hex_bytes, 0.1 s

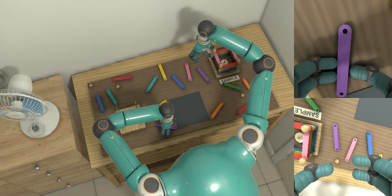R 179 1369 850, 0 100 1, -85 0 -52, 27, tips 0 -23 130, 12 21 131, -12 21 131. L 0 1577 556, 1 100 1, 20 -1 98, 18, tips 0 19 129, 12 -16 130, -12 -16 130. Base. Camera 1585, -6 91 42, 100 7 0

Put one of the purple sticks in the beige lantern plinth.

800800800800800800C9C800800800800800800800800800800800800800800800E898007E8806800821805800821806800800800
